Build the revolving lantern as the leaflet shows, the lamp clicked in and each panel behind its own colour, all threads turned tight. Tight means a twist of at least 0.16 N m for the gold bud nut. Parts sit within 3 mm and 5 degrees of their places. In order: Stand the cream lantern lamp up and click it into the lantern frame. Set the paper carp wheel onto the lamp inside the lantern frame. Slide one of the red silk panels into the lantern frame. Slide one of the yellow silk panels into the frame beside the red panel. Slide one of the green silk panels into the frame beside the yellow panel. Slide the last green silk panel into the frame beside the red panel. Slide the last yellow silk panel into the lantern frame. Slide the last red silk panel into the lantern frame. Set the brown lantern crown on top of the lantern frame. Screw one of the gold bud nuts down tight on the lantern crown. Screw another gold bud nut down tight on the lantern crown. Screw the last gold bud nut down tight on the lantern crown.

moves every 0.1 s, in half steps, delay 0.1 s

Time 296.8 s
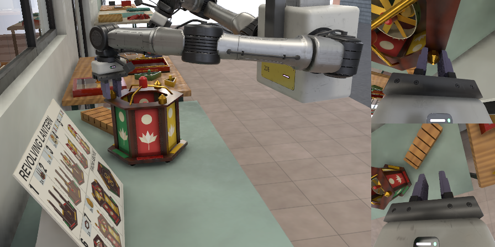C521 R460556640448585503506500600027e516531712 L437585555500600500417500445025e506540511

hold
L500500500500548500500
L500500500500596500500
L500500500500614500500
L500500500500616500500
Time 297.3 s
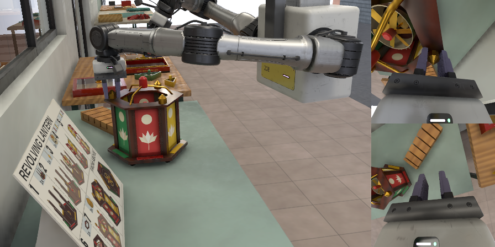C521 R460556640448585503506500600027e516531712 L437585555500600500401500487025e506540511

L500500498500618500500
L500500498500618500500
L500500498500616500500
L500500498500616500500
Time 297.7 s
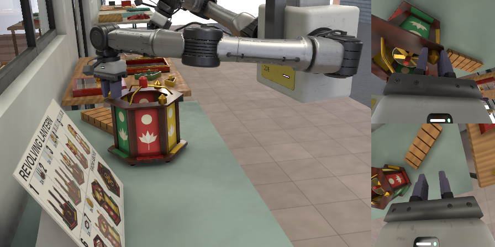C521 R460556640448585503506500600027e516531712 L437585555500600500427500568025e506541510

L498500498500616500500
L498500498500616500500
L498500500500616502500
L498500500500616502500
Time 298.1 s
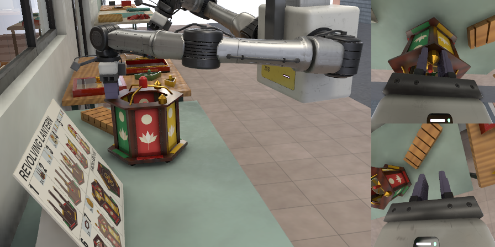C521 R460556640448585503506500600027e516531712 L437585555500600500505500600025e506542510

L498500500500616500500
L498500500500616500500
L498500500500618500500
L498500500500616500500
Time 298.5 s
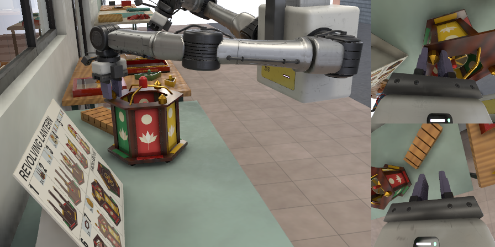C521 R460556640448585503506500600027e516531712 L437585555500600500579500561025e506543510

L498500500500616500500
L498500500500616500500
L498500500500616500500
L498500500500616500500
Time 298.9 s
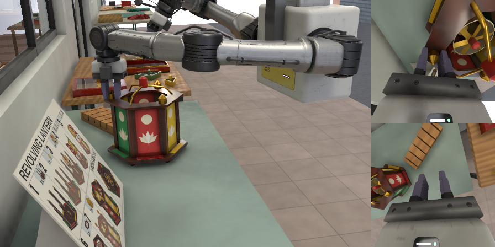C521 R460556640448585503506500600027e516531712 L437585555500600500598500478025e505544510

L498500500500616500500
L498500500500616500500
L500500500500616500500
L500500500500616500500
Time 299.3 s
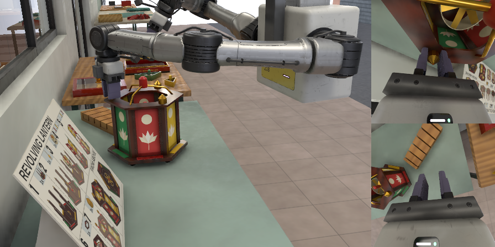C521 R460556640448585503506500600027e516531712 L437585555500600500546500411025e505544510

L500500500500618500500
L500500500500610500510
L500500500500578500508
L500500500500542500500
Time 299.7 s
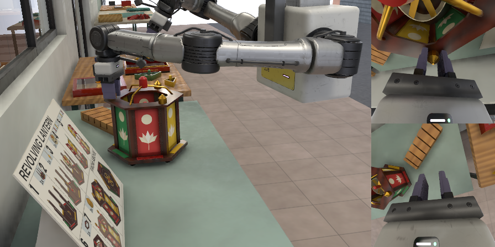C521 R460556640448585503506500600027e516531712 L437585555500600500467500406025e505544510

L500500500500518500500
hold
hold
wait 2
L500500500500450500500
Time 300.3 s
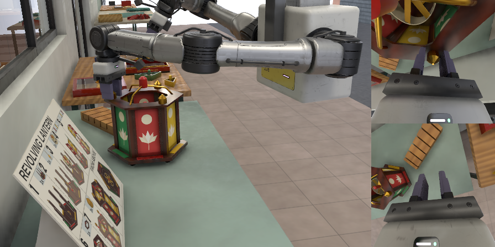C521 R460556640448585503506500600027e516531712 L437585555500600500455500411033e505545510

L500500500500402500500
L500498500500386500500
L498498500500384500500
L498500498500384500500
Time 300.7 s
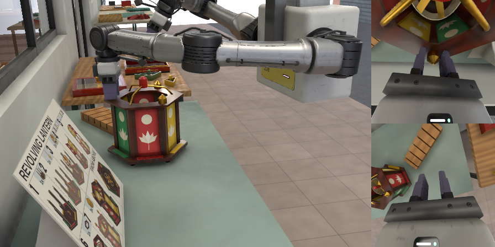C521 R460556640448585503506500600027e516531712 L437585555500600500510500401033e505544510

L500500500500384500500
L502500500500384500500
L502500500500384500500
L500500498500384500500
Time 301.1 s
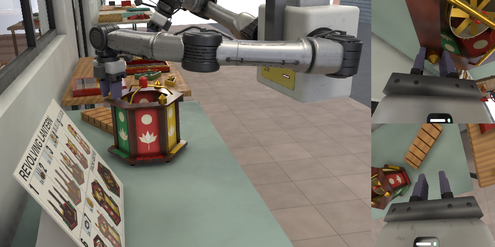C521 R460556640448585503506500600027e516531712 L437585555500600500583500444033e505544510

L500500498500384500500
L500500500500384500500
L500500500500384500500
L500500500500384500500
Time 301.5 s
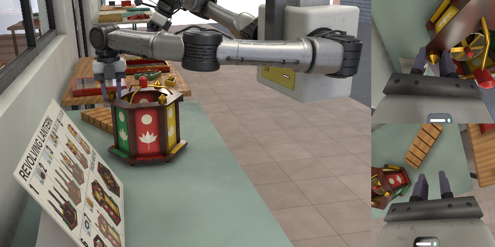C521 R460556640448585503506500600027e516531712 L437585554500600500596500527033e505543510

L500500500500384500500
L500500502500382500500
L502500502500384502500
L502500500500384500500
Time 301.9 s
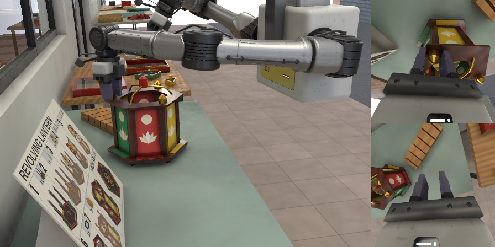C521 R460556640448585503506500600027e516531712 L437585555500600500540500591033e505543510

L500500498500384500500
L500500500500384500500
L500498502500384500500
L500498502500384500500
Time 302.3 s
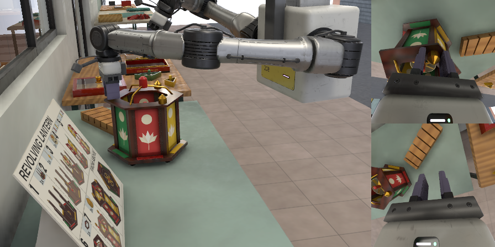C521 R460556640448585503506500600027e516531712 L437585555500600500456500590033e506542510

L500500502500384500500
L500500500500384500500
L500500500500384500500
L500500500500384500500
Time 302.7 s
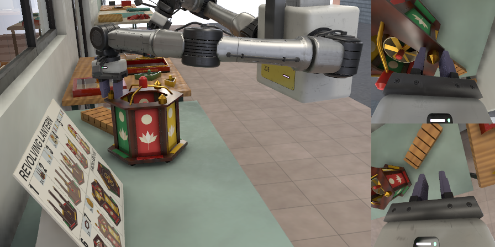C521 R460556640448585503506500600027e516531712 L437585555500600500403500524033e506541510

L500500500500390500488
L500500500500422500500
L498500500500458500500
L498500500500484500500
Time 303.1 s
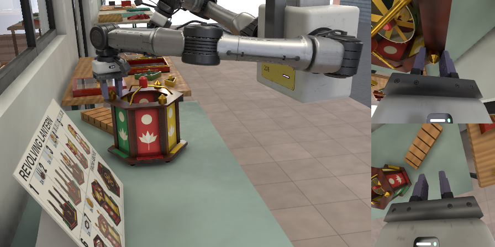C521 R460556640448585503506500600027e516531712 L437585555500600500413500451029e506540511

hold
hold
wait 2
L500500500500548500500
L500500500500596500500
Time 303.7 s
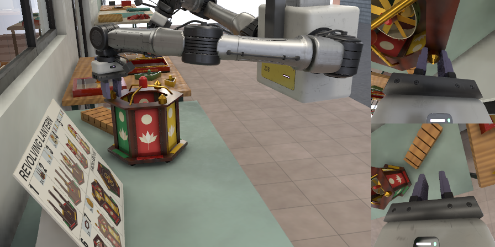C521 R460556640448585503506500600027e516531712 L437585555500600500416500445025e506540511

L500500498500614500500
L500500498500616500500
L500500498500616500500
L500500498500616500500
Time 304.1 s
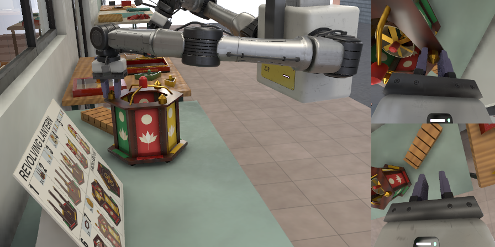C521 R460556640448585503506500600027e516531712 L437585555500600500402500520025e506541510

L500500498500616500500
L498500498500616500500
L498500498500616500500
L498500498500616500500
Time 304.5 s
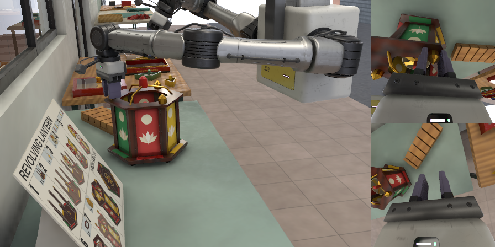C521 R460556640448585503506500600027e516531712 L437585555500600500453500588025e506542510

L498500498500616500500
L498500498500616500500
L498500500500616502500
L498500500500616502500
